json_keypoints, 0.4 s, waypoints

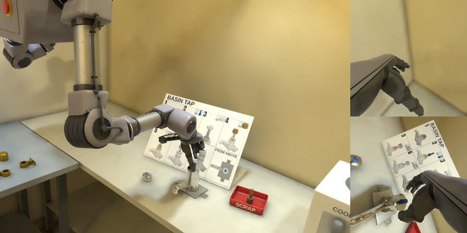R 384 -349 122, 20 -26 -95, 79 61 0, 60, tips 15 9 124, 24 84 125, 5 84 125, -11 40 66, -27 38 59. L 536 446 426, 46 -18 -87, -52 -85 -10, 96, tips 15 12 123, 26 -105 124, 5 -106 125, -16 -106 122, -40 -102 103. Base. Camera -436 -921 671, 72 59 -36, 66 -75 8
{"right": {"points": [360.3, -318.0, 235.4, 352.5, -373.3, 121.9, 416.1, -324.6, 122.0], "thumb": [15.0, 9.2, 124.4], "index": [23.9, 84.2, 125.3], "middle": [5.0, 84.4, 125.3], "ring": [-11.3, 40.5, 65.8], "little": [-27.1, 37.7, 59.3]}, "left": {"points": [480.9, 467.9, 530.9, 505.8, 397.1, 420.8, 566.0, 495.6, 432.2], "thumb": [15.0, 12.0, 123.1], "index": [25.9, -105.4, 124.4], "middle": [5.0, -106.2, 125.3], "ring": [-16.1, -106.3, 121.7], "little": [-39.7, -102.0, 103.2]}, "base": [0.0, 0.0, 0.000]}

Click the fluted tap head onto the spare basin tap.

{"right": {"points": [342.4, -285.1, 239.9, 338.5, -339.9, 126.1, 397.3, -286.5, 126.1], "thumb": [14.9, 9.1, 124.4], "index": [24.1, 84.6, 125.3], "middle": [5.0, 85.0, 125.3], "ring": [-11.5, 40.6, 65.7], "little": [-27.1, 37.8, 59.4]}, "left": {"points": [480.9, 468.0, 531.0, 505.9, 397.3, 420.8, 566.0, 495.8, 432.3]}, "base": [-0.1, -0.1, 0.000]}
